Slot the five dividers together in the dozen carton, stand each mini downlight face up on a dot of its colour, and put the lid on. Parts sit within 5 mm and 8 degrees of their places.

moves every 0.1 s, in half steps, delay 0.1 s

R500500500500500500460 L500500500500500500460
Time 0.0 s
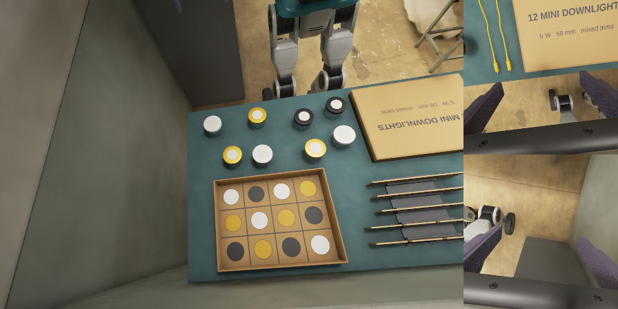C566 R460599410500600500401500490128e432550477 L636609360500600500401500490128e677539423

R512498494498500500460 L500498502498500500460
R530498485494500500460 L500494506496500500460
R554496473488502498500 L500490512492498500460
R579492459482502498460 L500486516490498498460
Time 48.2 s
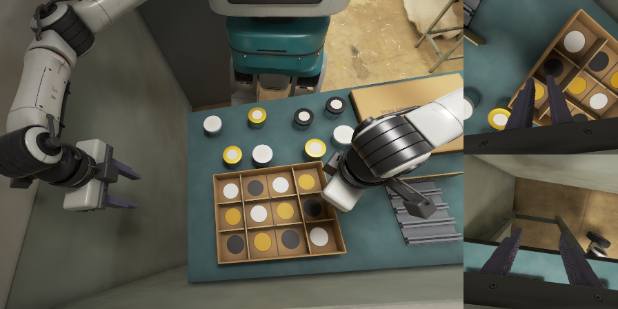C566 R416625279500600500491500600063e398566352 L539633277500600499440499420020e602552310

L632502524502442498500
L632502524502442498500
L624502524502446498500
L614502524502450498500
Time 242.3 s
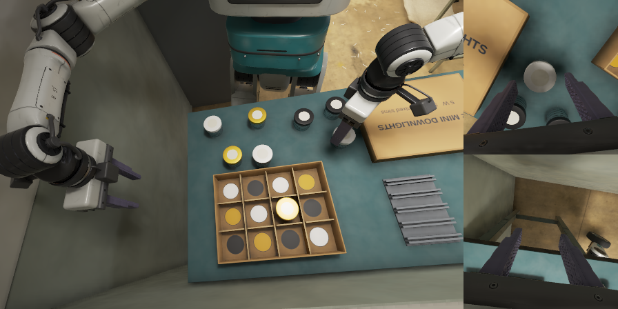C566 R416625279500600500491500600063e398566351 L555641320500600500430500429080e626550327

hold
hold
hold
L506484494
L510466490
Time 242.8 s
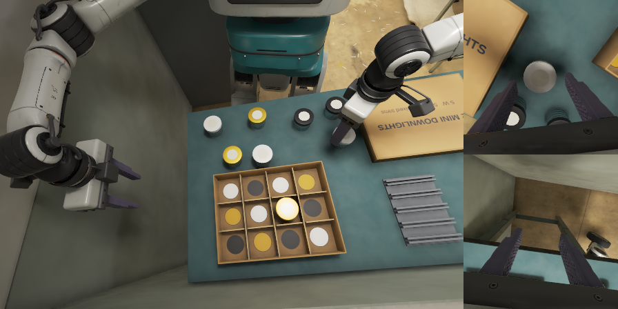C566 R416625279500600500491500600063e398566352 L555640320500600500429500429080e626551327

L516448484
L522430480
L528414474
L530406471e519482534
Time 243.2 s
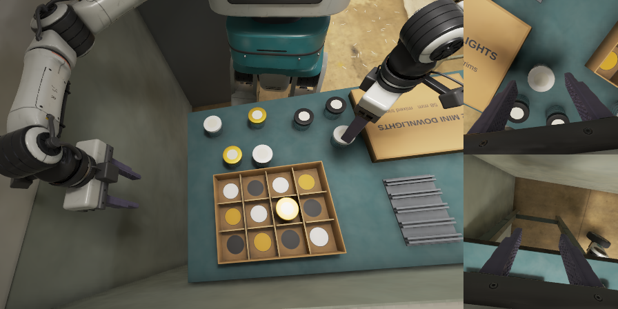C566 R416625279500600500491500600063e398566352 L559627316500600499430499429080e631549333

L528412474e512480526
L522424478
L516444482
L512464488
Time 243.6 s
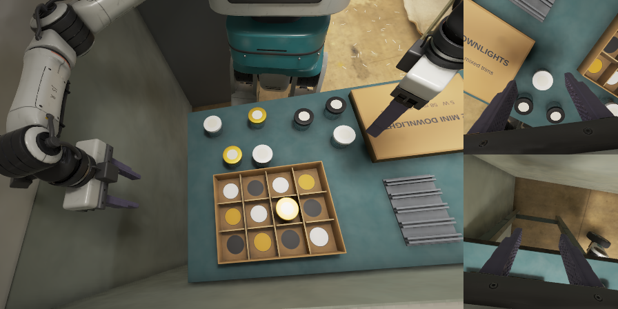C566 R416625279500600500491500600063e398566352 L564609310500600500429499429080e634546339

L508482494
hold
hold
hold
L494516506
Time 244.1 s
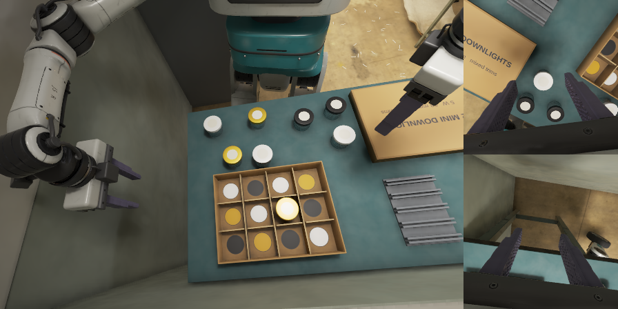C566 R416625279500600500491500600063e398566352 L566606309500600500429500429080e634545339

L486534512
L478554520
L472570526e492504484
L469584533e484508474
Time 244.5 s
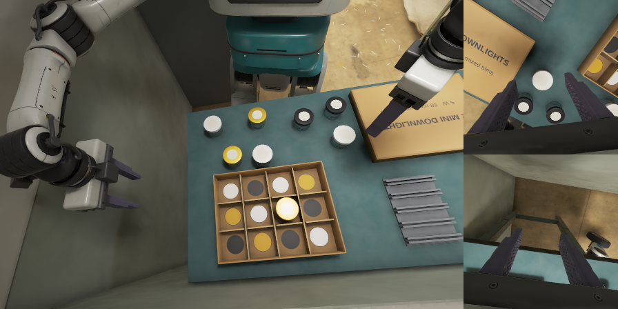C566 R416625279500600500491500600063e398566352 L563613312500600500430500429080e633546338

L469592533e481510468
L474586526e477512466
L480574518e481512470
L488556510
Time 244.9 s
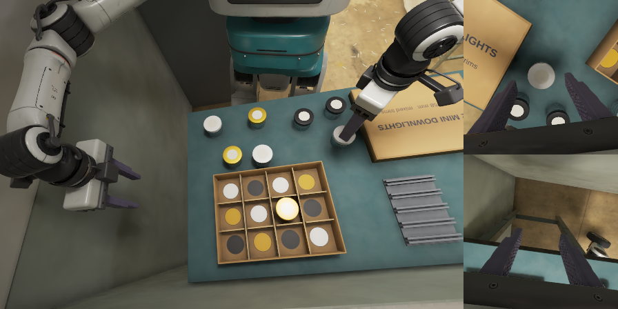C566 R416625279500600500491500600063e398566352 L557632318501600500429500429080e628548331

L494538506
L498520502
hold
hold
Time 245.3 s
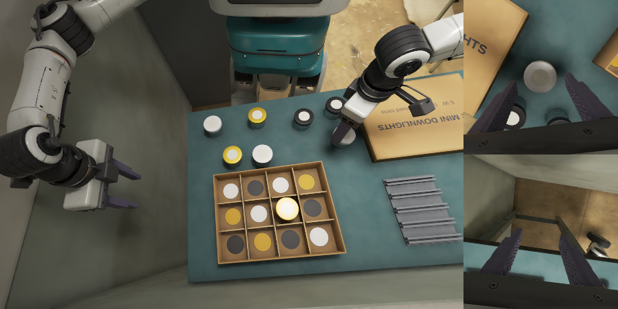C566 R416625279500600500491500600063e398566352 L555641320500600500430500429080e626550327

hold
hold
L504484496
L510466490
L516446484
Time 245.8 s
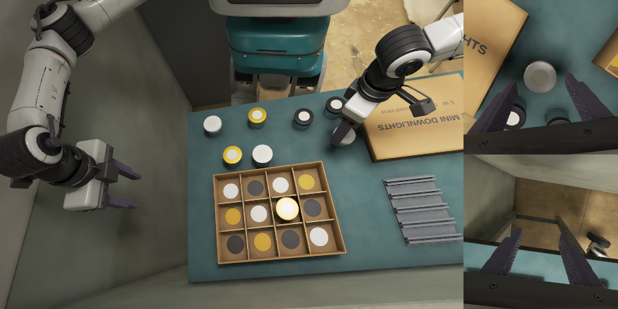C566 R416625279500600500491500600063e398566352 L555640320500600500429500429080e627550328

L522430480
L528414474
L529406469502498500500e521484534
L528412474e512482526
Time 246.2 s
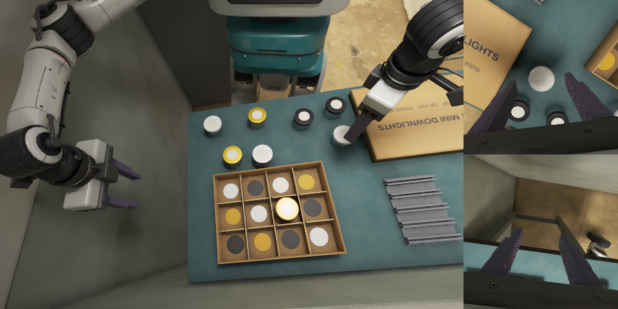C566 R416625279500600500491500600063e398566352 L560624315500600499430499429080e632549335

L524426478e506484518
L516446484
L512464488
L506482492
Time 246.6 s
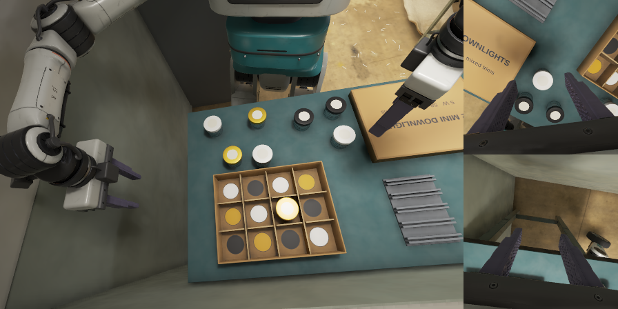C566 R416625279500600500491500600063e398566352 L565608310499600500430500428080e634546339

hold
L500500500
hold
L500504502
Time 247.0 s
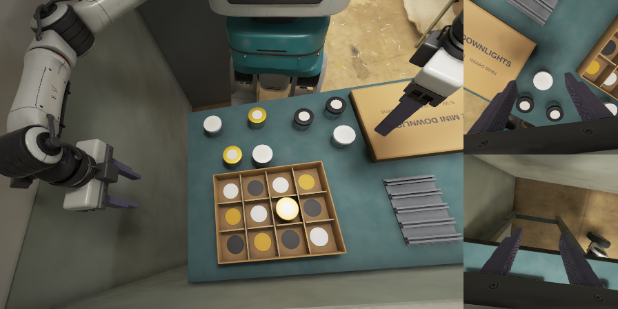C566 R416625279500600500491500600063e398566352 L565606309500600500430500428080e634545340

L494516506
L488532512
L480552520
L472570526
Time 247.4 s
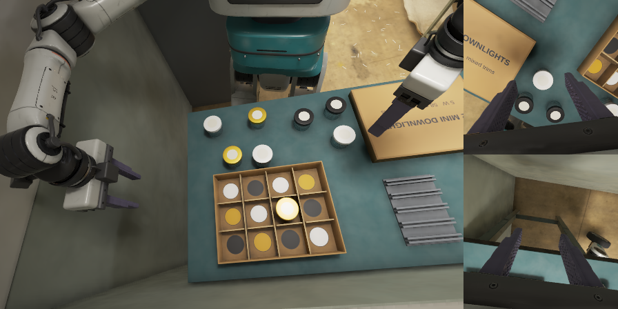C566 R416625279500600500491500600063e398566351 L564611311500600500430500428080e634546339

L469584531e484506474
L469592533e477506468
L474586526e477510466
L480574518
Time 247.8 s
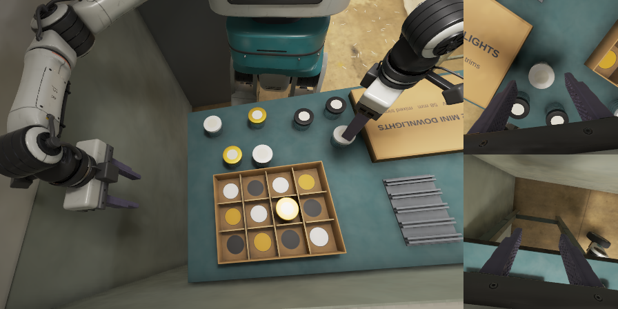C566 R416625279500600500491500600063e398566351 L557630318501600500430501428080e630547333

L488556510
L494538506
L498520502
L500506500
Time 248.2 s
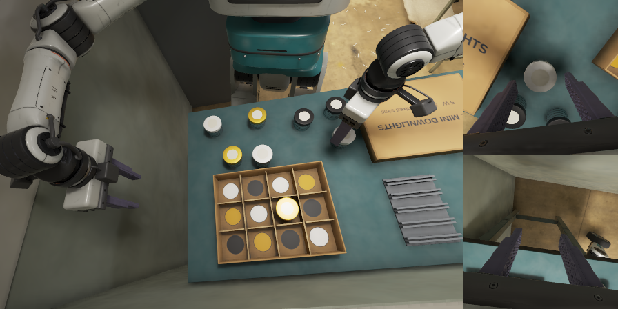C566 R416625279500600500491500600063e398566351 L555641320500600500430500428080e626550327

hold
hold
L504484496
L510466490
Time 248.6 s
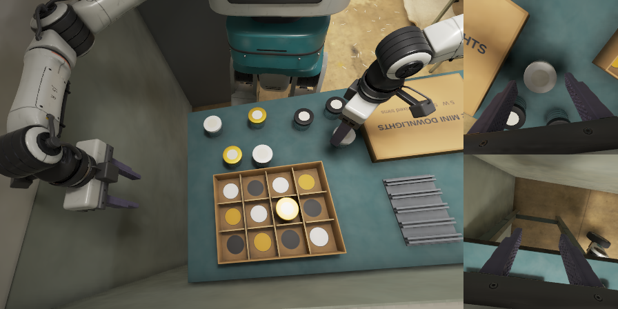C566 R416625279500600500491500600063e398566352 L555641320500600500430500429080e626551327

L516446484
L522430478
L528414474e523482538
L530406471
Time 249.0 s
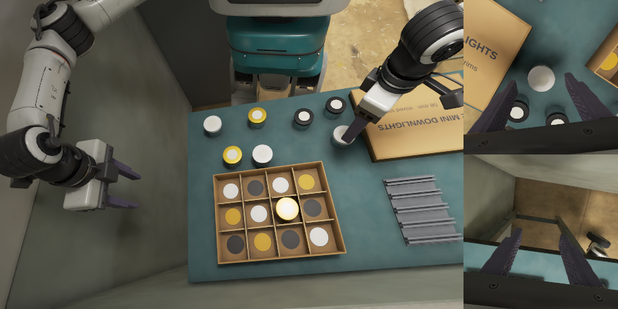C566 R416625279500600500491500600063e398566352 L559627316500600500430500428080e631549333

L528412474
L524426478
L518444482
L512464488
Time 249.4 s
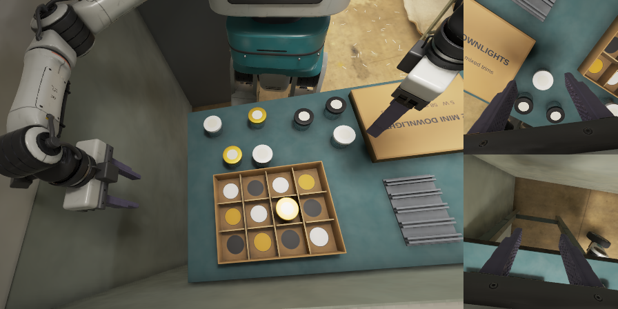C566 R416625279500600500491500600063e398566352 L565609310499600500430500429080e634546339

L506482494
hold
hold
hold
L494516506
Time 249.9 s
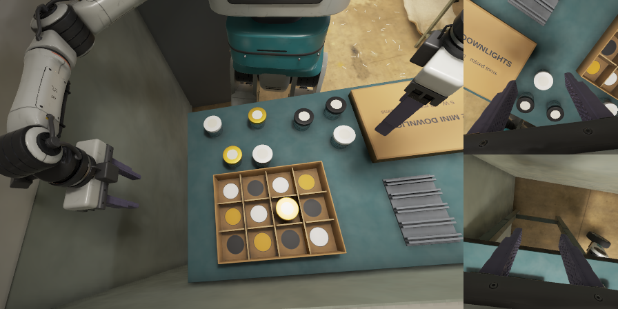C566 R416625279500600500491500600063e398566352 L566606309500600500430500429080e634545340

L486534512
L478554520e494500490
L472570526500502500500e490500484
L469584531e484508472
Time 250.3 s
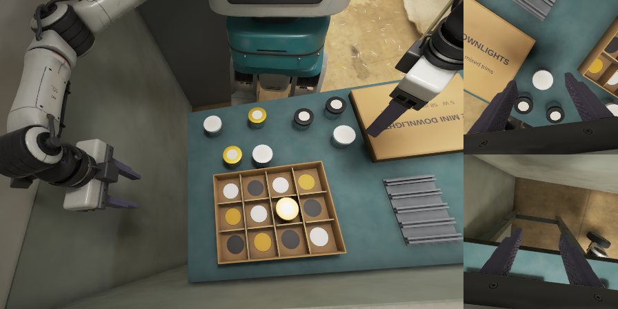C566 R416625279500600500491500600063e398566351 L563613312500600500430500428080e633546338

L469592533e481512466
L474586526e477512466
L480574520
L488556512
